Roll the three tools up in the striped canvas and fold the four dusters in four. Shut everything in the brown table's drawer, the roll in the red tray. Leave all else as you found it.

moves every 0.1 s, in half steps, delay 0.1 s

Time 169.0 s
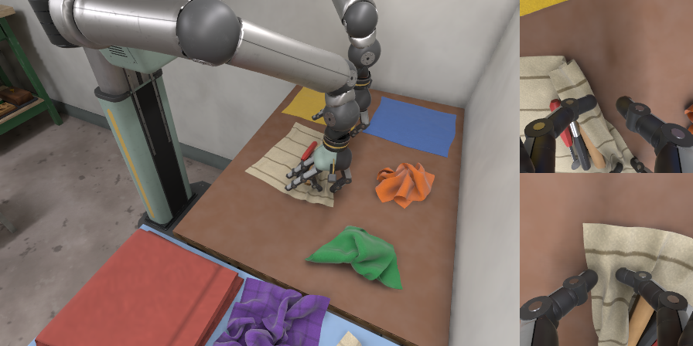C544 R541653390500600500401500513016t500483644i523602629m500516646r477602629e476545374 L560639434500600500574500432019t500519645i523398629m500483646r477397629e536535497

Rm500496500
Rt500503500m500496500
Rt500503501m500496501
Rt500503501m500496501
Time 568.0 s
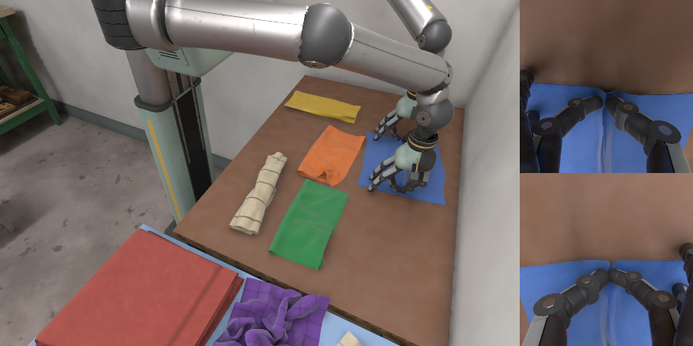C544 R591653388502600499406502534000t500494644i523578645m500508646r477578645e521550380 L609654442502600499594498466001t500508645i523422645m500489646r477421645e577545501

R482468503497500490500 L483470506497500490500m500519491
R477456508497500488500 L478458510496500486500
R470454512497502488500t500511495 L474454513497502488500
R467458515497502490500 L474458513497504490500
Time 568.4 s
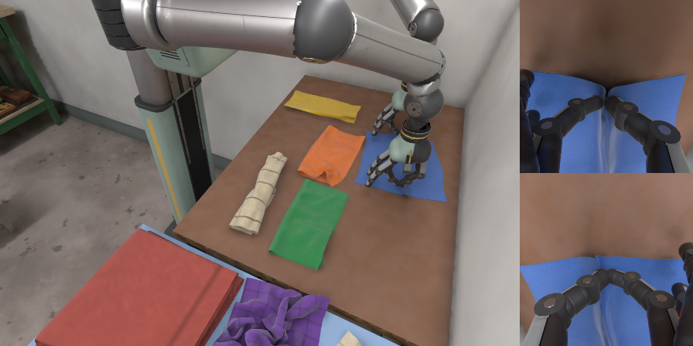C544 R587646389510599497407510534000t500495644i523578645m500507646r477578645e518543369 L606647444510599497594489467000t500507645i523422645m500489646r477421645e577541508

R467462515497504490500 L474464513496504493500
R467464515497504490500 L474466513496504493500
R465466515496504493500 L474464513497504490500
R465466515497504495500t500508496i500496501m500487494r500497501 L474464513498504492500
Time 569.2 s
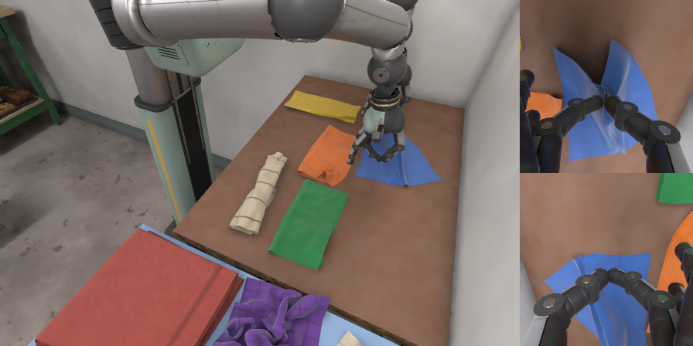C544 R573630396520598492411521540000t500494644i523576646m500508646r477576646e510530357 L595631450519598492589479461000t500507645i523422645m500489646r477421645e575533522

R465466515501506502500i500510495r500510495 L478464510500506500500
R467466517501506502500i500507496r500507496 L478466510500506500500
R471474514500506500500i500505497r500505497 L481474507500506500500
R480480509 L487480505
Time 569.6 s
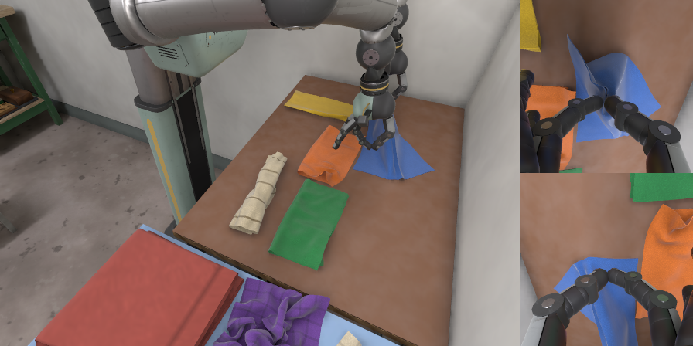C544 R566623400519598491413521544000t500493644i523588640m500508646r477588640e508526356 L591624452519598491588479456000t500507645i523422645m500489646r477421645e573528527

R488490503r500502499 L492490502
L496496499
hold
hold
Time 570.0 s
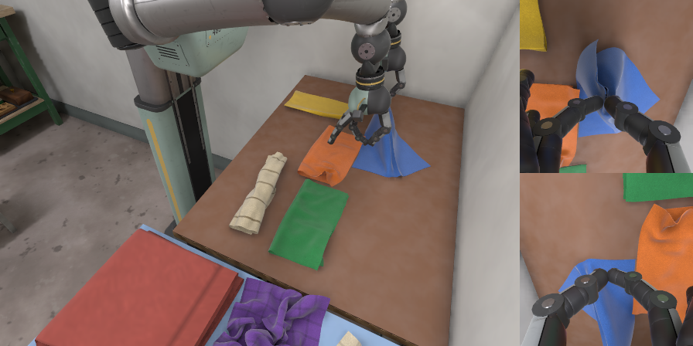C544 R564621401519598491413521545000t500493644i523590639m500508646r477591638e507524355 L590622452519598491587479456000t500507645i523422645m500489646r477421645e573527528

hold
hold
Rt500502499
hold
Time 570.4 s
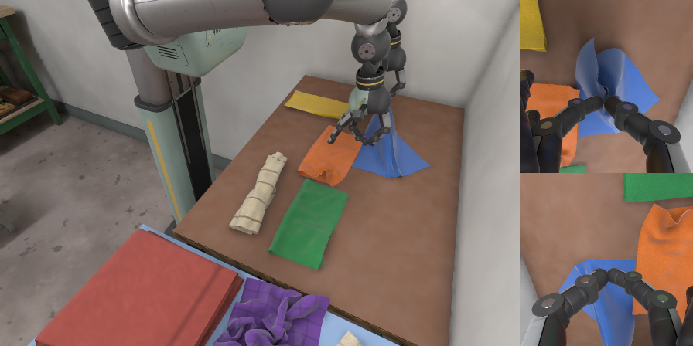C544 R564621401519598491413521545000t500493644i523590639m500508646r477590638e507524355 L590622452519598491587479456000t500507645i523422645m500489646r477421645e573527528

hold
hold
hold
hold
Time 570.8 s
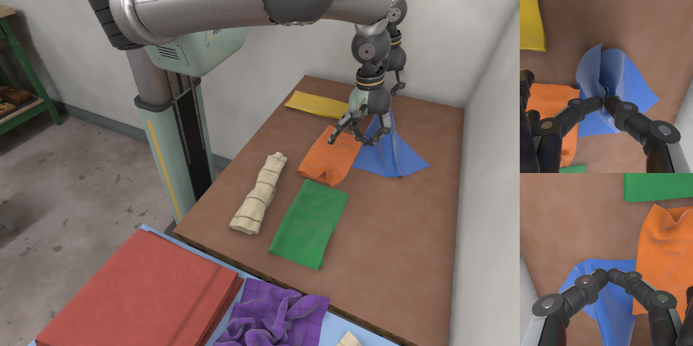C544 R564621401519598491413521545000t500493644i523590639m500508646r477590638e507524355 L590622452519598491587479456000t500507645i523422645m500489646r477421645e573527528

hold
hold
hold
hold
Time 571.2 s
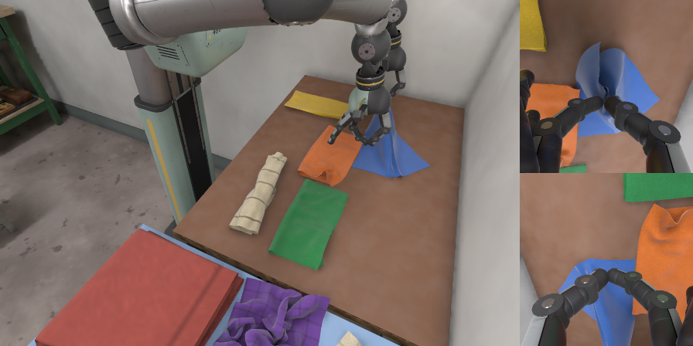C544 R564621401519598491413521545000t500493644i523590639m500508646r477590638e507524355 L590622452519598491587479456000t500507645i523422645m500489646r477421645e573527528

hold
hold
Rm500497498
hold
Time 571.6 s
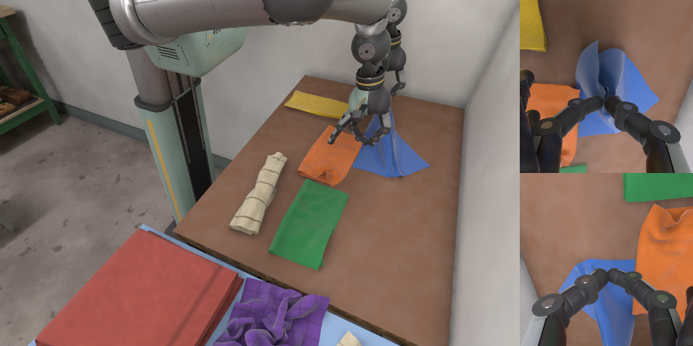C544 R564621401519598491413521545000t500493644i523590639m500508646r477590638e507524355 L590622452519598491587479456000t500507645i523422645m500489646r477421645e573527528

hold
hold
Rt500502499
hold
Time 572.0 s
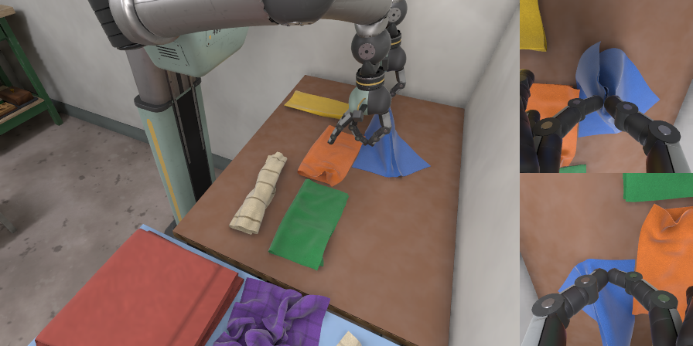C544 R564621401519598491413521545000t500493644i523590639m500508646r477590638e507524355 L590622452519598491587479456000t500507645i523422645m500489646r477421645e573527528

hold
R504504501i500501499m500497499 L498498499
R513512501502496499500t500494501i500504497m500504501r500504497 L497500497502498501500
R523522500504492501500t500482501i500509494m500515501r500509493 L498504494
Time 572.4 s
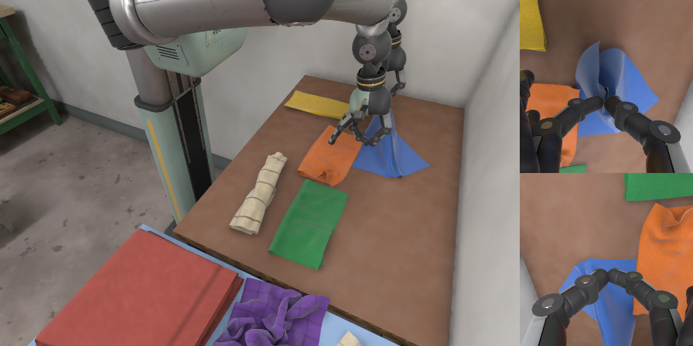C544 R565622401519598491413521544000t500494644i523590638m500508646r477591638e508525356 L590622452519598491587479456000t500507645i523422645m500489646r477421645e573527528

R531530500504490501500t500477501i500509493m500522501r500511491 L500506492501496502500
R532532502504488501500t500479500i500509493r500509493 L500506492501494502500
R532532504506488498500m500511500e514520515 L500506494501494502500
R532530502506488498500e511520512 L498506494501496502500
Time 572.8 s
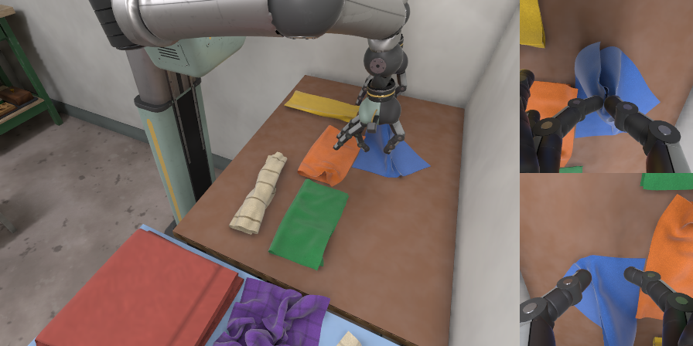C544 R573629402518598496409518538037t500473645i523600631m500528647r477602630e510529357 L591624451517598492589481459000t500507645i523422645m500489646r477421645e573528525

R530530503504488501500 L498508494501496502500
R530532505504488501500 L503508495501494502500
R530532505503490503500 L505508495501494502500
R532532504502490506500 L503510495502494501500
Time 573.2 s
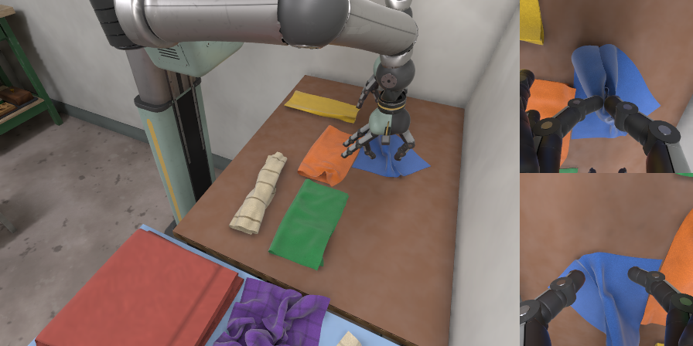C544 R580636403517599501406516530044t500468645i523602629m500530647r477603629e513534361 L592626450516599493591483462000t500507645i523422645m500489646r477421645e574529523

R533532506498488509500 L503512497502492499500
R531530507499488511500 L503512497501492502500
R529530507499488511500 L505512497501492502500
R530530505497490511500 L505512495501492502500
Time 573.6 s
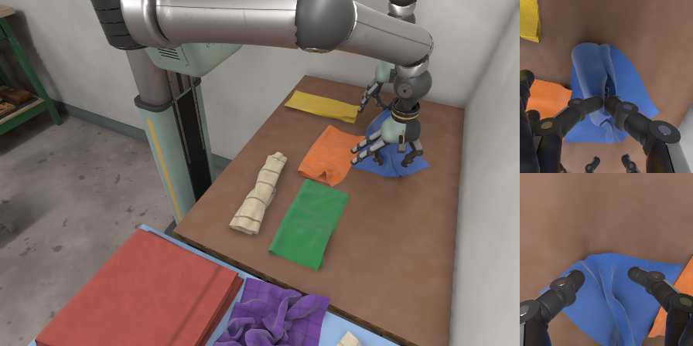C544 R587644404509600501403509522044t500468645i523602629m500530647r477603629e518540372 L593629449514599495593485467000t500507645i523422645m500489646r477421645e575530521

R528530505496490509500 L505514495501492502500
R522522507498490507500 L505512495500492500500
R516516506499494504500 L501508496500494500500
hold
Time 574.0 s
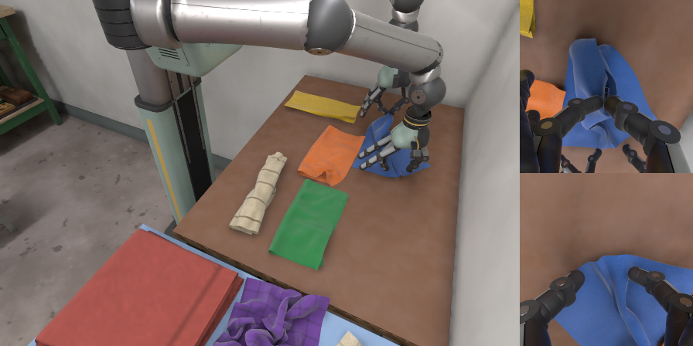C544 R593650405502600500401502514044t500468645i523602629m500530647r477603629e523548389 L595632448514599496595486473000t500507645i523422645m500489646r477421645e576532518

R498498501500498500500 L498498499
hold
hold
hold
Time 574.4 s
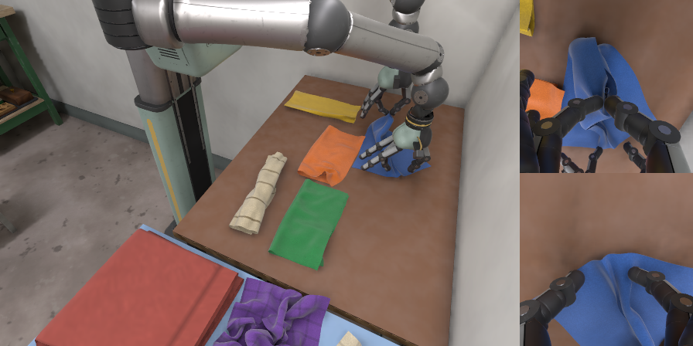C544 R594650406501600500401501513044t500468645i523602629m500530647r477603629e523550394 L595632448513599496595486473000t500507645i523422645m500489646r477421645e576533518

hold
R493500498
hold
hold
hold
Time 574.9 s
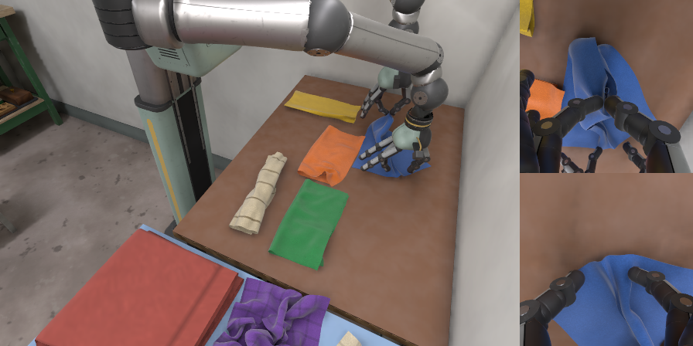C544 R594651406501600500401501513044t500468645i523602629m500530647r477603629e523550393 L595632448513599496595486473000t500507645i523422645m500489646r477421645e576533518

R496498499500498500500
R494498502500496500500
R495498503500494500500
R497498503500492500500
R497498503500490500500
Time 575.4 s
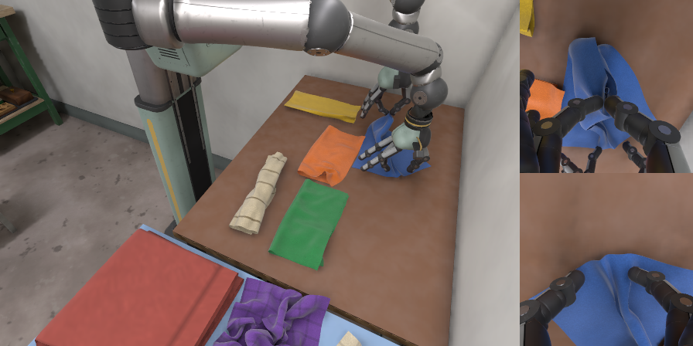C544 R594651406501600500401501510044t500468645i523602629m500530647r477603629e523550394 L595632448513599496595486473000t500507645i523422645m500489646r477421645e576533518

R497498505500490500500
R497498505500490500500
R497500505500490500500
R497504503
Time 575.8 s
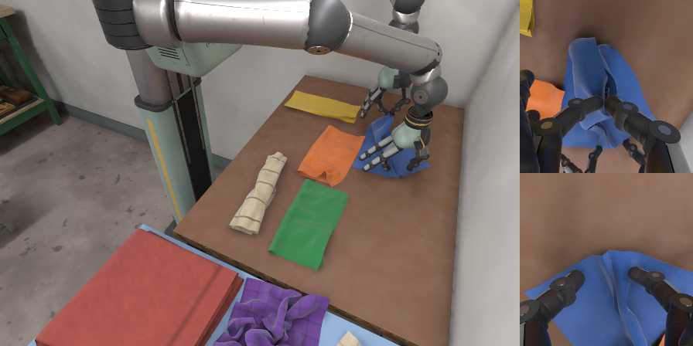C544 R594651407501600500400501502044t500468645i523602629m500530647r477603629e523551395 L595632448513599496595486473000t500507645i523422645m500489646r477421645e576533518

R497506503500498500500
hold
hold
hold
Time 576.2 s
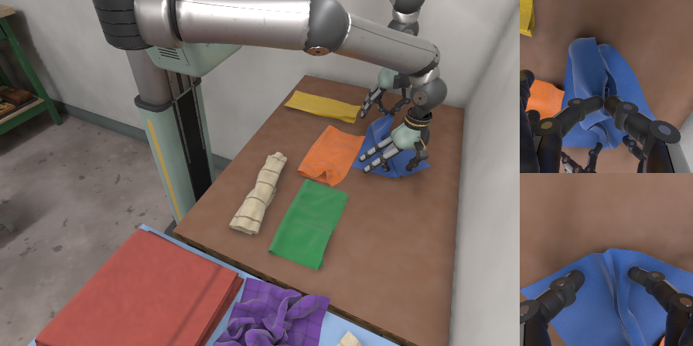C544 R595652408500600500400500499044t500468645i523602629m500530647r477603629e523552397 L595632448513599496595486473000t500507645i523422645m500489646r477421645e576533518

hold
hold
R495498497
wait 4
R494500500
R494504500
R496504499
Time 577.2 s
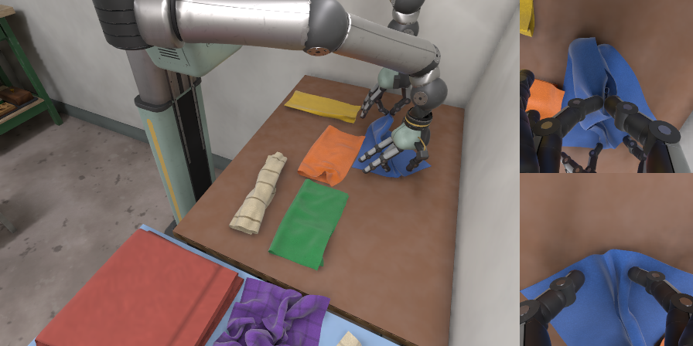C544 R595652408501600500400501500044t500468645i523602629m500530647r477603629e523552397 L595632448513599496595486473000t500507645i523422645m500489646r477421645e576533518

R496504499
R496504499
R494504500
hold
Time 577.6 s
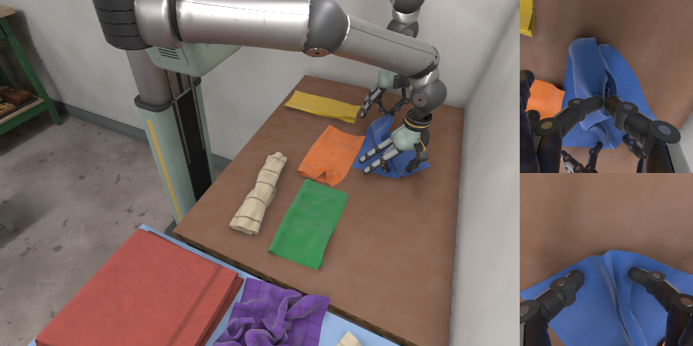C544 R595653408500600500400500500044t500468645i523602629m500530646r477603629e523553398 L595632448513599496595486473000t500507645i523422645m500489646r477421645e576533518

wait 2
Rt500503500m500497500
Rt500505500m500496500
hold
Rm500496500
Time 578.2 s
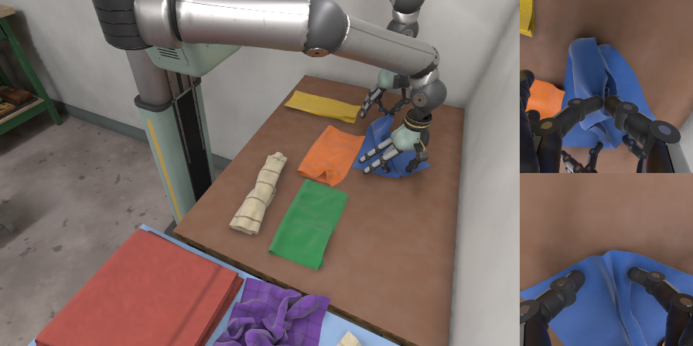C544 R595653408501600500400501500042t500469645i523602629m500529646r477603629e523553398 L595632448513599496595486473000t500507645i523422645m500489646r477421645e576533518

Rt500504500m500496500
R494504500t500504500
Rt500504500m500496500
Rt500504500
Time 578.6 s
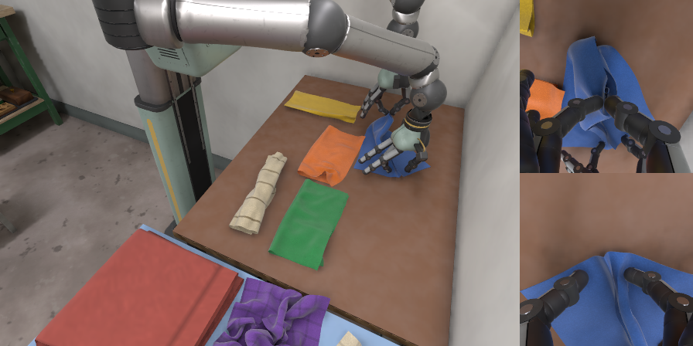C544 R595653407501600500400501500035t500473645i523602629m500525646r477603629e523553398 L595632448513599496595486473000t500507645i523422645m500489646r477421645e576533518

Rt500504500m500496500
R492506500t500504501
Rt500504501m500497501
R492504500t500504500m500497501
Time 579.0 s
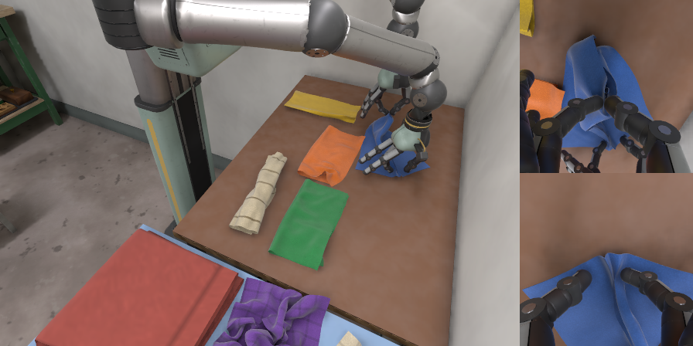C544 R595653407501600500400501500028t500476645i523602629m500522646r477603629e523553398 L595632448513599496595486473000t500507645i523422645m500489646r477421645e576533518

Rt500505500m500496501
Rt500506500m500495500
Rm500495500
Rt500505500m500495500
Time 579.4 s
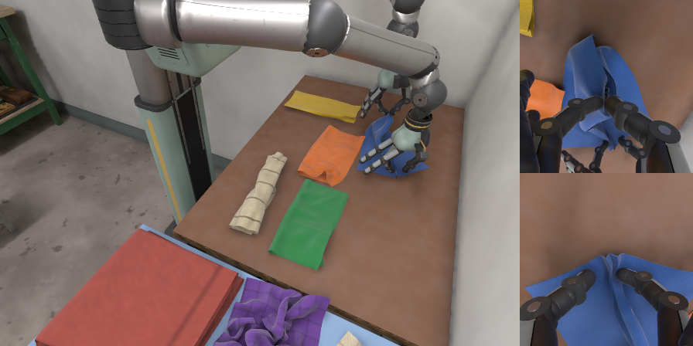C544 R595653407501600500400501500019t500481645i523602629m500517646r477603629e523553398 L595632448513599496595486473000t500507645i523422645m500489646r477421645e576533518

Rt500505500m500495500
Rt500505500m500495500
Rt500505500m500495500
Rt500505500m500495500
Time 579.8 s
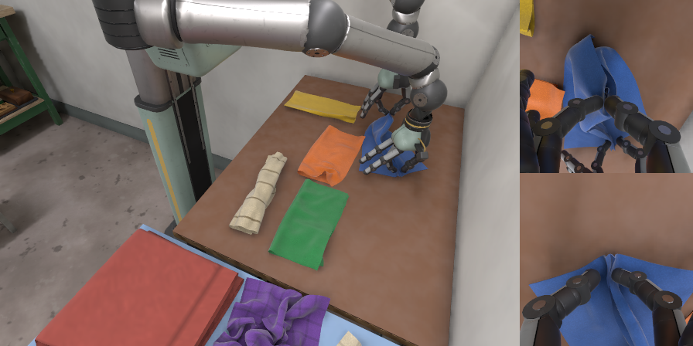C544 R595653407501600500400501500009t500485645i523602629m500512646r477603629e523553398 L595632448513599496595486473000t500507645i523422645m500489646r477421645e576533518

Rt500505500m500495500
Rt500505500m500495500
R492504500t500505500m500495500
Rt500499500m500494500
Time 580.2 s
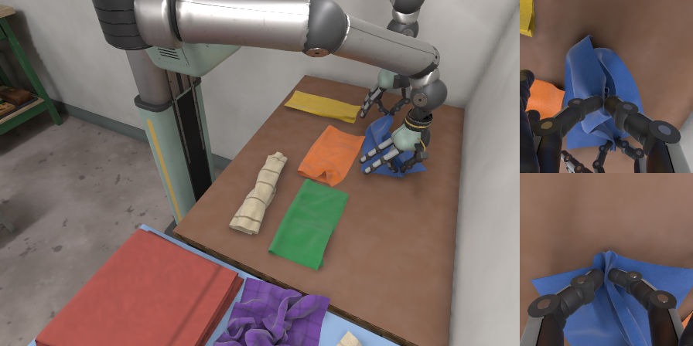C544 R595653407501600500400501500002t500489645i523602629m500509647r477603629e523553398 L595632448513599496595486473000t500507645i523422645m500489646r477421645e576533518

Rt500502499m500497499
Rt500509496i500498502m500488494r500497502
Rt500515493i500494505m500480489r500494505
Rt500518492m500475486r500494505
Ri500494505r500494505
Ri500494505r500494505
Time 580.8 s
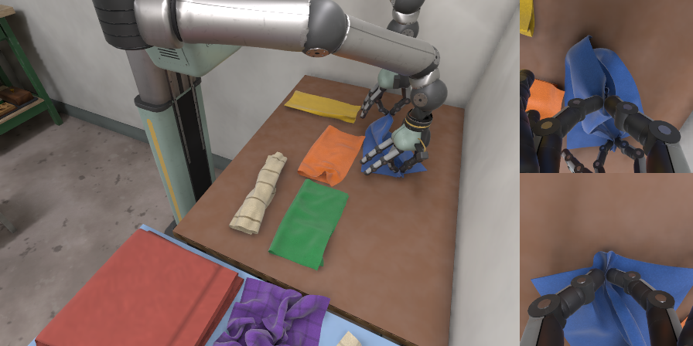C544 R595653407501600500400501500000t500489645i523598633m500507647r477598633e523553398 L595632448513599496595486473000t500507645i523422645m500489646r477421645e576533518

Ri500494505r500493505
Ri500493505r500493504
Rr500493504
Rr500493504
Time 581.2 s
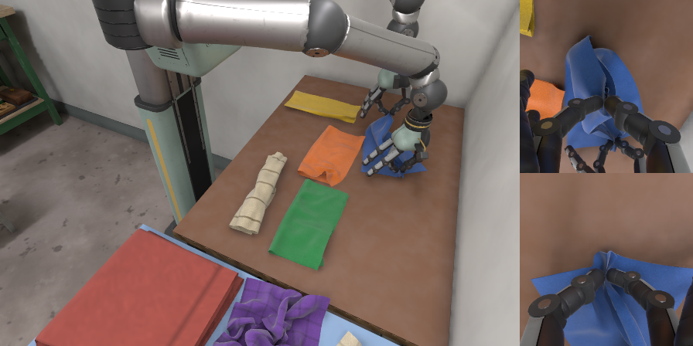C544 R595653407501600500400501500000t500489645i523592638m500507647r477590639e523553398 L595632448513599496595486473000t500507645i523422645m500489646r477421645e576533518

Ri500498501r500493504
Ri500497502r500493504
Ri500497502r500494503
Ri500497502
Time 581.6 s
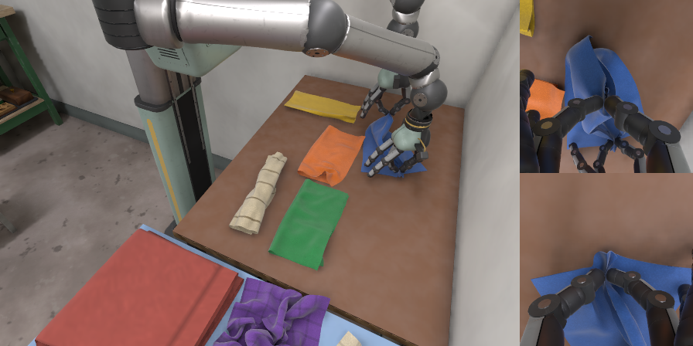C544 R595653407501600500400501500000t500489645i523588641m500507647r477583643e523553398 L595632448513599496595486473000t500507645i523422645m500489646r477421645e576533518

Ri500499500r500497501
hold
hold
Ri500497501
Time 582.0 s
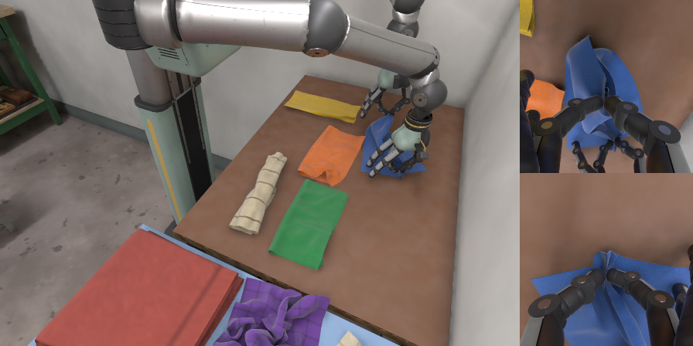C544 R595653407501600500400501500000t500489645i523585642m500507647r477578645e523553398 L595632448513599496595486473000t500507645i523422645m500489646r477421645e576533518

Ri500495502
R492506500i500495503
Ri500495502
hold
R492504500
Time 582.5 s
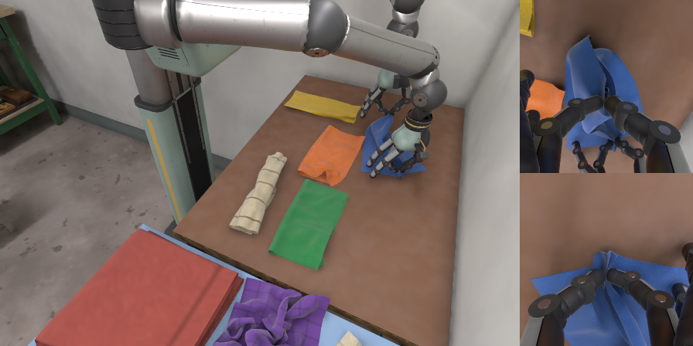C544 R595653407501600500400501500000t500489645i523579645m500507647r477578645e523553398 L595632448513599496595486473000t500507645i523422645m500489646r477421645e576533518

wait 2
R487500499499502498500
R483494498
R480484493501506496500e496488453
R480476493500508492500e493484440
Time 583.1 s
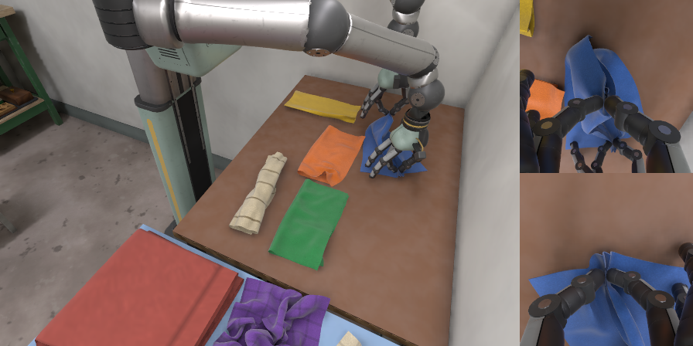C544 R594653407502600500400502500000t500489645i523578645m500507647r477578645e523551394 L595632448513599496595486473000t500507645i523422645m500489646r477421645e576533518

R479472491500508492500
R480472493500508492500
R484476496500506494500
R489482497501504496500
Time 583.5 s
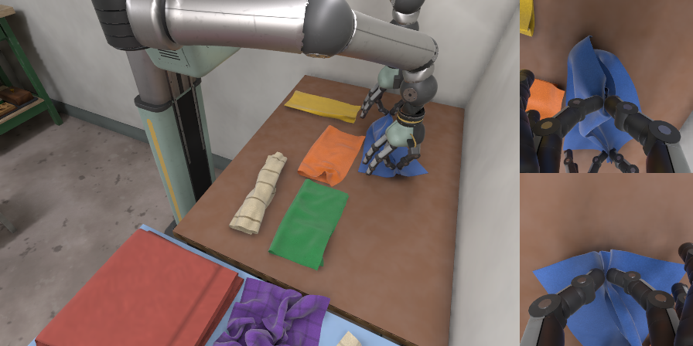C544 R590647406508600499401508507000t500489645i523578645m500507647r477578645e521546380 L595632448513599496595486473000t500507645i523422645m500489646r477421645e576533518

R493490498
R496496499500502500500
hold
hold
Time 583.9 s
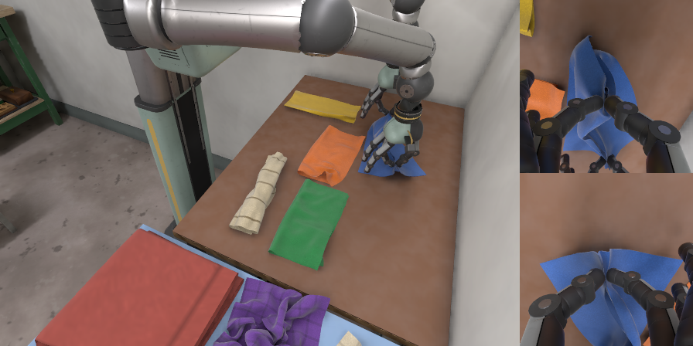C544 R589645405510599499401510509000t500489645i523578645m500507647r477578645e520544377 L595632448513599496595486473000t500507645i523422645m500489646r477421645e576533518

hold
hold
R498500501
hold
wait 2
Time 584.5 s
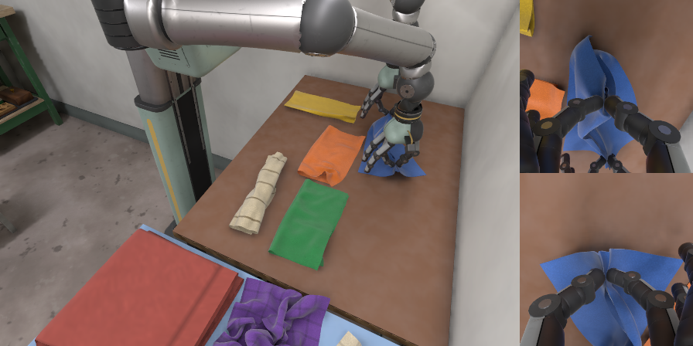C544 R590645405510600499401510509000t500489645i523578645m500507647r477578645e520544377 L595632448513599496595486473000t500507645i523422645m500489646r477421645e576533518

hold
R489492497499502498500 L496496499500502500500
R480484495499506496500 L495494497
R473476491500510494500 L493490498499504498500
R466468488500512492500 L491486496499506496500
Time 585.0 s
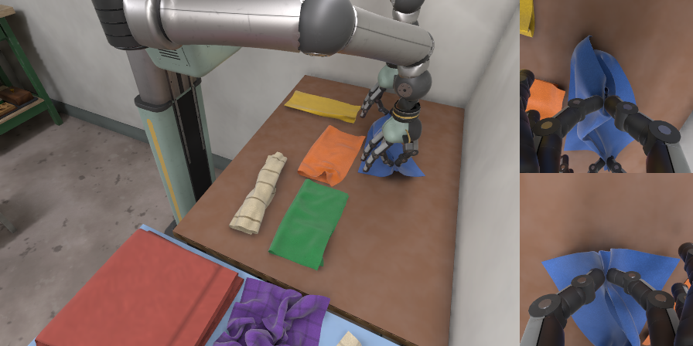C544 R588644405511599498401511511000t500489645i523578645m500507647r477578645e519543374 L595632448513599496595486472000t500507645i523422645m500489646r477421645e576533518

R462464487497514490500 L491484496
R463466491498514492500 L489484497499504498500
R465466491498512492500 L489484499499506498500
R466466490498512494500 L491484498499506496500
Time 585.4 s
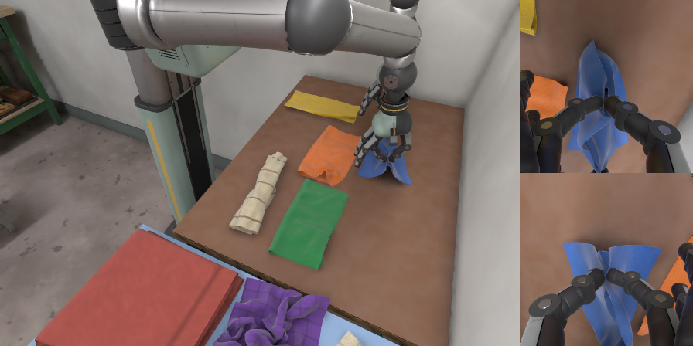C544 R581637403518598496404518521000t500489645i523578645m500507647r477578645e515538364 L593629447515599495594484469000t500507645i523422645m500489646r477421645e575531519

R465464491499514496500 L489482499499508496500
R465464493499516498500 L489482499499510498500
R465464493500516500500 L489480499499510498500
R469464492500516500500 L487480499499510498500
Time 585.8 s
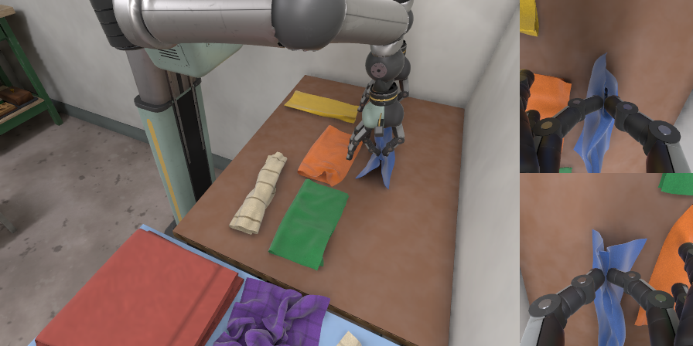C544 R574629401521598493407522531000t500489645i523578645m500507647r477578645e511533357 L591626447517598493591482463000t500507645i523422645m500489646r477421645e575529520

R467464492501516502500e487468491 L487478499499510498500e497484503
R467466492501514502500e487456497 L485478500499510498500
R474470494500512500500e490462501 L488482501499508498500
R481478497500508500500e492472502 L492486500499506498500
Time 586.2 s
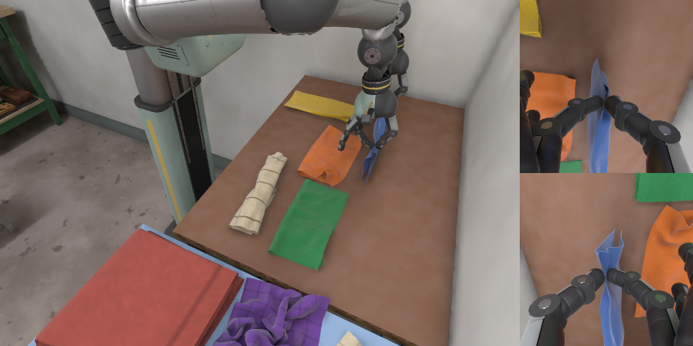C544 R567622399519598491411521541000t500489645i523578645m500507647r477578645e507526355 L589621447518598491588480457000t500507645i523422645m500489646r477421645e574526522

R489488499500504500500
hold
R498500499
hold
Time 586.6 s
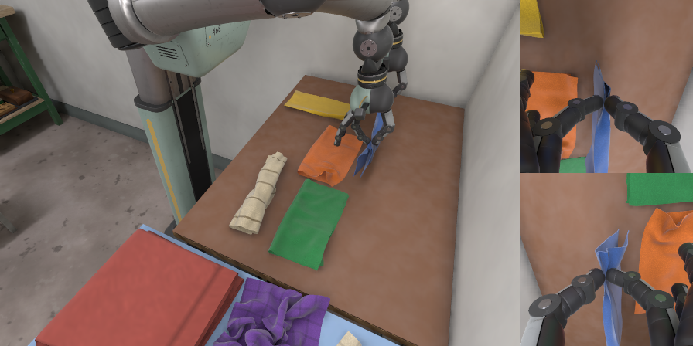C544 R565619399519598490413522545000t500490645i523578645m500507647r477578645e506522355 L588620447518598491587479454000t500507645i523422645m500489646r477421645e573526523

hold
hold
L496498501
hold
